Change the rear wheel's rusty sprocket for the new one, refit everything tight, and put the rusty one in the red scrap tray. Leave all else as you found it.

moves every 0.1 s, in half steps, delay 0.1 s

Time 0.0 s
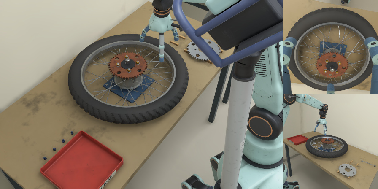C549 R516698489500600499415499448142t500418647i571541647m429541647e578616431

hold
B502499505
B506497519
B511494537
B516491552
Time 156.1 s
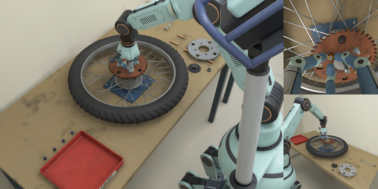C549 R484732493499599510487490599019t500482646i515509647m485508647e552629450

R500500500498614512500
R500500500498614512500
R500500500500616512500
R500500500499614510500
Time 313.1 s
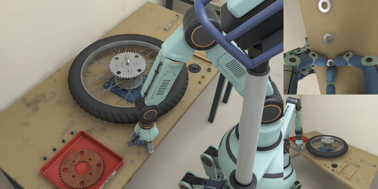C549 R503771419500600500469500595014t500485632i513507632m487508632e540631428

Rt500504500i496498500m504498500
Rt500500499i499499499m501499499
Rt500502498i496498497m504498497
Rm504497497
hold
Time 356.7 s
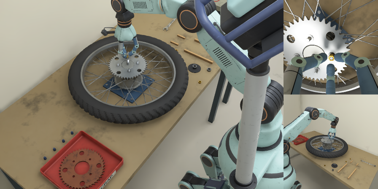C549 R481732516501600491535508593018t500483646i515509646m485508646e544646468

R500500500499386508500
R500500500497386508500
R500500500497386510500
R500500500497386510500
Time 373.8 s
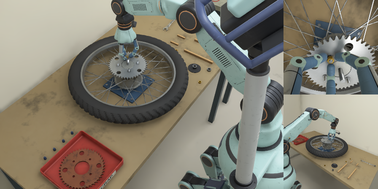C549 R481735516501600490557491418019t500483646i516509646m485509647e543647468

Rt500504500i496498500m505497500
Rt500505500i494497500m505497500
Rt500500499i495497499m501499499
Rt500502499i497498498m504497498
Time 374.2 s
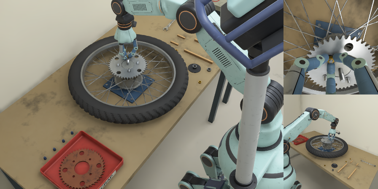C549 R481735516501600491557492418010t500487647i512507648m489507648e543647468

Rt500505497i493496495m508495495
Rt500509496i490495493m512493493
R500504500500526498500i490495494
R500502500501572494500
R500502500501604490500t500507497m510493494
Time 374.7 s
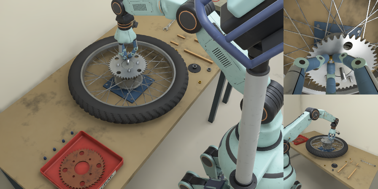C549 R481735516501600490545491411008t500488646i511506646m490506647e543647468

R500502500501616490500
R502502500503616490500
R502502500501614490500
R500502498501614490500
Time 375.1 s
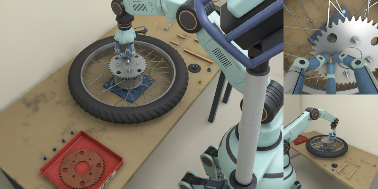C549 R481735516501600491461492408008t500488646i511506646m490506647e544647468

R500502498501616490500
R500502498501614490500
R502502498501614490500
R502502498501616490500
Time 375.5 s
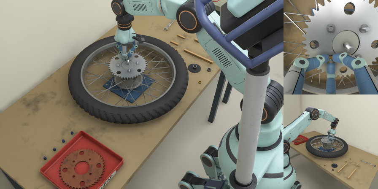C549 R480735516501600491404498471008t500487646i511506646m491506646e544647468

R502502498501614490500
R500502498501612490500
R500502498501614490500t500508496m508492495
R500502498501616490500
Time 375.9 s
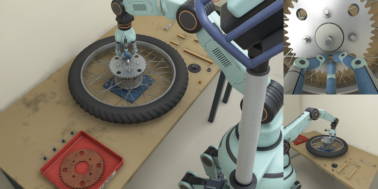C549 R481735516501600491416506554008t500487647i511506646m491507646e543647468

R500502498501616490500
R500502498501614490500
R500502498501614490500
R500502498501616490500
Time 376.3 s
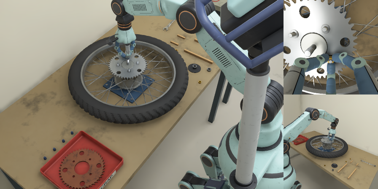C549 R481735516502600491488509599008t500487647i511505646m491506646e543648468

R500502498501614492500
R498502498501614492500
R498502498501614490500i490497496m508492495
R498502498501616490500
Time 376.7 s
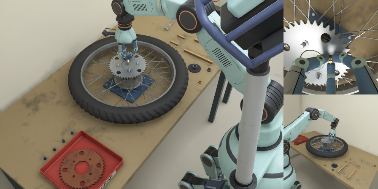C549 R481735516501600491568506573008t500487646i511505646m490506647e544647468

R498502498503614490500
R500502500501590492500
R500502500499542496500
hold
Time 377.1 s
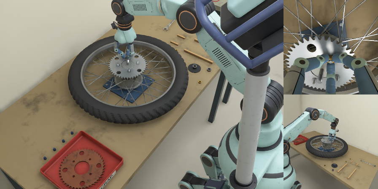C549 R481735516501600490599500510008t500488646i511506646m490506647e543647468

hold
R498502500500500500500t500506497i493498497m507494496
R498500500t500502499i497499499m502498499
R500490500t500499500i501500500m499500500
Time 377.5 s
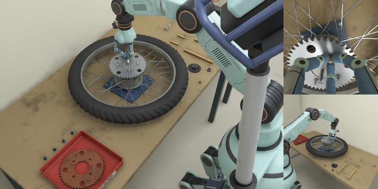C549 R481735516501600491600500508008t500488646i511506646m489506647e543648468

R500482500500490500500t500497500i503501500m497501500
R500484500499452504500t500496500i503501500m497502500
R500494498499410508500i503502500m496503500
R500500500499390510500
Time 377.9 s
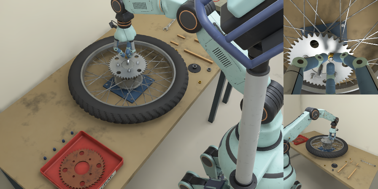C549 R481733516501600490594502533015t500484646i513507646m487507647e544647468

R500500500497386510500
R500500500497386508500
R500500500499384510500
R500500500499386510500
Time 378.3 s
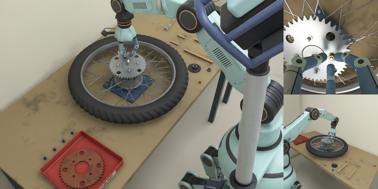C549 R481733516502600490536508593019t500483647i515508646m485509647e544647468

R500500500497386510500
R500500500497384510500
R500500500499386510500
R500500500499386510500
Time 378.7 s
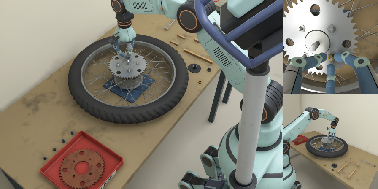C549 R481733516501600491451509587019t500483647i515508646m484509647e544647468

R500500500497386508500
R500500500497388508500
R500500500499386510500
R500500500499386510500
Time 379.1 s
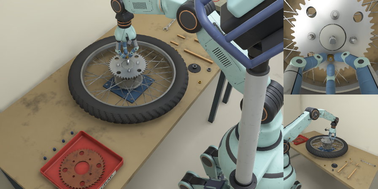C549 R481733516501600490402503519019t500483647i515508646m484509647e544647468

R500500500499384510500
R500500500497386510500
R500500500497386508500
R500500500499386510500
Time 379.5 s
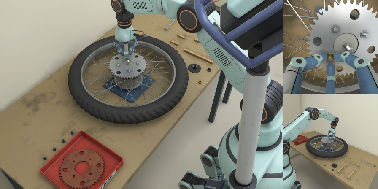C549 R481733516501600490423495437019t500483647i515508646m484509647e544647468

R500500500499388510500
R500500500499386510500
R500500500499386510500
R500500500497386510500
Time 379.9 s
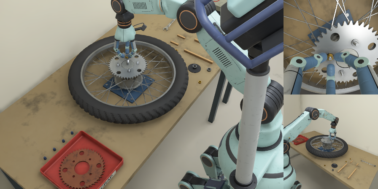C549 R481733516501600491499491400019t500483647i515508646m484509647e544647468

R500500500497394508500
R500508500499434506500
R500516500500478502500
R500516500
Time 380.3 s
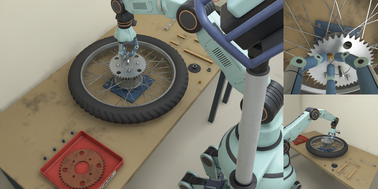C549 R481734516501600490557491418019t500483647i515508646m484509647e544647468

R500510500
hold
R500504500500500500500
Rt500499500
Rt500498501
Rt500503501i496498501m505497500
hold
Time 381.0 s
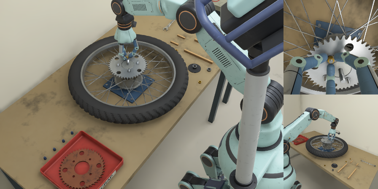C549 R480735516501600491558492419018t500484646i515508646m484509647e543648468

Rt500504500i496498500m506497499
Rt500505500i494497499m506497499
Rt500503500i499499499m502499499
Rt500502499i494497497m505497497
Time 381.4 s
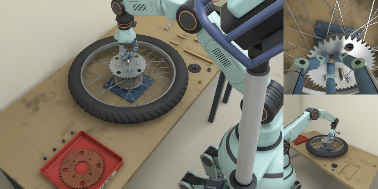C549 R480735516501600491558492419010t500488647i512507648m489507648e543648468

Rt500505496i490494494m510494494
Rt500507496i488493493m511493493
R500504498500508498500i489494494m511494494
R500504500499548496500
R500504500501590492500
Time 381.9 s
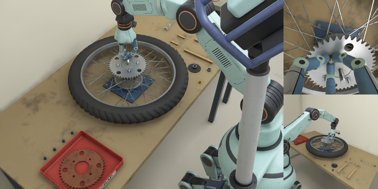C549 R480735516501600491556492417008t500488646i511506647m490506647e543648468

R502504500501608490500
R502504498501612490500
R500504498501612490500
R500504498501612490500
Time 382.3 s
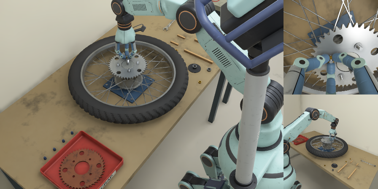C549 R480735516501600491485491402008t500488646i511506647m490506647e543647468

R502504498501612490500
R502504498501612490500t500506497i488496494m509494495
R500504498501612490500
R500504498501612490500m508492495
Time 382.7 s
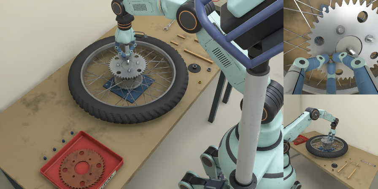C549 R481735516501600491416496445008t500488646i511505647m491507646e544647468

R500504498501614490500
R500504498501614490500
R502504498501614490500
R502504498501612490500t500508496i489497495m507493496
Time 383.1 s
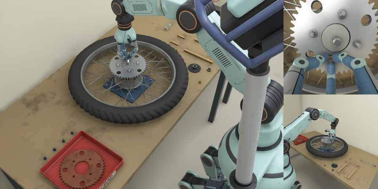C549 R480736516501600491403503526008t500487646i511505647m491506646e543647468

R500504498501612490500
R500504498501612490500
R500504498501612490500m507492496
R500504498501604492500
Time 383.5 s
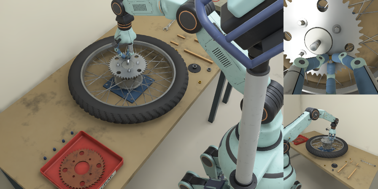C549 R481735516501600491455508589008t500487646i511505646m490506646e543647468

R500504498499566494500
hold
hold
R500504498500502500500
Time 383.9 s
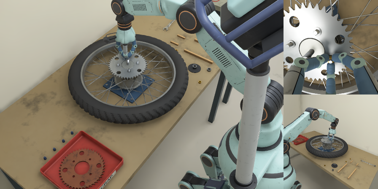C549 R481735516501600491503509600008t500488646i511505646m490506647e543648468

hold
hold
R500504500499544496500t500509496i487496494m510490494
R500504500501586492500t500514493i481493489m515487489
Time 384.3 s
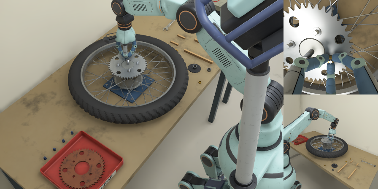C549 R481735516501600491504509600008t500488646i511505646m490506647e543647468

R500504498501602490500t500515492i480493488m516486488
R500504498501604492500m517487488
R500504498501606492500
R500504498501598492500m517486488
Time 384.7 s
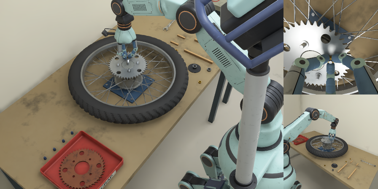C549 R481735516501600491567506574007t500488646i510505646m490506647e543647468

R500504500499562494500
R500504500500524498500i479495489m515483487
hold
Ri479497489m514481487
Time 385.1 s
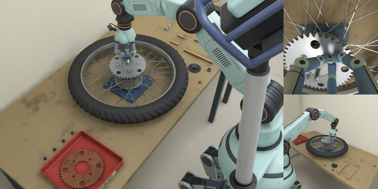C549 R480736516501600491593503536008t500488646i511503646m491509647e543647468

Rt500511494i484497492m513489491
Rt500504498i494499498m504495498
Rt500499500i501500500m499500500
Rt500497500i503502500m497501500
Rt500496500i503502500m496501500
Rm497501500
Ri503502501
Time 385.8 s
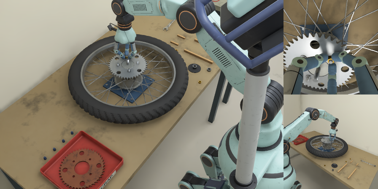C549 R481736516501600491593503535013t500484646i513503645m489510647e543647468

Ri503503501m498501500
Rm498501500
Rt500499500
Ri503503502
hold
Rt500499500m500499500
R500498500i504504502m500499500
R500476500m501500500
R506452499500496500500t500501500m500501500
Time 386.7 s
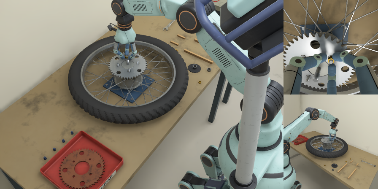C549 R481735516501600491594502535018t500483646i515505646m487511646e543647468

R534448496500470502500i500501500m499500500
R563458492501440504500t500500501i498500500m498499500
R589474490501418506500i498501500m498498500
R605490486501404508500
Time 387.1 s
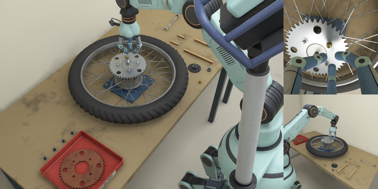C549 R488726515501600491583504556020t500483646i517508647m486511646e549639465

R609498486503400506500
R609500486503398506500
R609500486503400504500
R609500486503402504500
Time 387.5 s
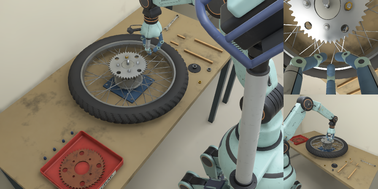C549 R511725512500600494523506597020t500483647i516509647m485509647e564625458

R607500486502404502500
R609500486502404502500
R609506486502404500500
R607516488502406500500
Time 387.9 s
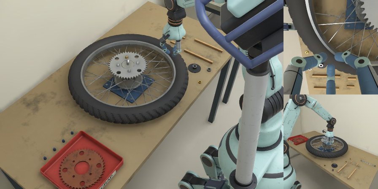C549 R535725509499600497452502588020t500483647i516509647m485509647e576617449

R595540490502404500500
R579564490502410500500
R559580492502436498500
R546586496502466498500
